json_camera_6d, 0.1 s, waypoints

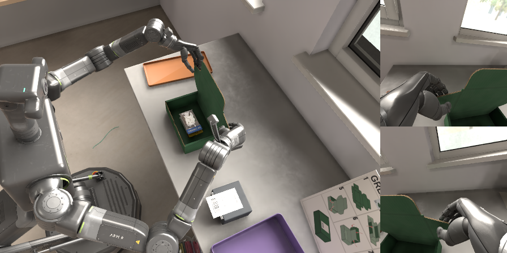R 134 2 993, -17 -25 95, 97 -20 13, 15, tips 15 34 123, 21 63 125, 4 64 125, -13 65 121, -27 67 109. L 24 -243 1133, 34 89 31, -87 42 -26, 18, tips 15 -30 124, 21 -63 125, 4 -63 125, -12 -65 122, -27 -67 109. Base. Camera 1817, 1 -50 -87
{"right": {"position": [0.134, 0.002, 0.993], "rotation": [-0.155, -0.949, -0.275, 0.973, -0.195, 0.126], "gripper": 0.015, "thumb": [0.015, 0.034, 0.123], "index": [0.021, 0.063, 0.125], "middle": [0.004, 0.064, 0.125], "ring": [-0.013, 0.065, 0.121], "little": [-0.027, 0.067, 0.109]}, "left": {"position": [0.024, -0.243, 1.133], "rotation": [0.360, 0.184, -0.915, -0.869, 0.424, -0.256], "gripper": 0.018, "thumb": [0.015, -0.030, 0.124], "index": [0.021, -0.063, 0.125], "middle": [0.004, -0.063, 0.125], "ring": [-0.012, -0.065, 0.122], "little": [-0.027, -0.067, 0.109]}, "base": [0.000, 0.000, 0.000]}

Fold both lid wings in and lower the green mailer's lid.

{"right": {"position": [0.133, 0.000, 1.001], "rotation": [-0.153, -0.951, -0.269, 0.973, -0.193, 0.130], "gripper": 0.012, "thumb": [0.015, 0.029, 0.124], "index": [0.021, 0.063, 0.125], "middle": [0.003, 0.065, 0.125], "ring": [-0.013, 0.064, 0.121], "little": [-0.027, 0.066, 0.109]}, "left": {"position": [0.026, -0.236, 1.135], "rotation": [0.360, 0.186, -0.914, -0.869, 0.424, -0.256], "gripper": 0.020, "thumb": [0.015, -0.029, 0.125], "index": [0.021, -0.064, 0.126], "middle": [0.004, -0.065, 0.125], "ring": [-0.012, -0.065, 0.122], "little": [-0.027, -0.067, 0.109]}, "base": [0.000, 0.000, 0.000]}
